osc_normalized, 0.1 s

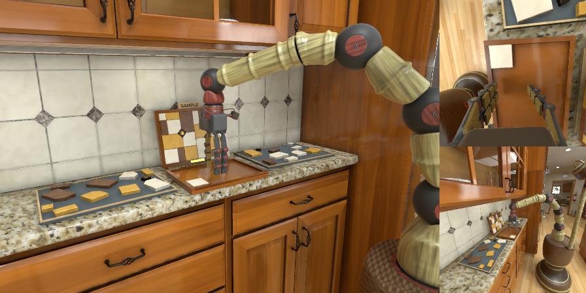R 653 133 60, 1 0 -100, 94 -34 1, 70. Base. Camera 39 847 351, 62 -75 -23, -77 -63 -2

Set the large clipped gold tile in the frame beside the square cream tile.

[-0.037, -0.137, 0.003, 0.001, 0.002, -0.005, -0.10, 0.000, 0.000, 0.000]
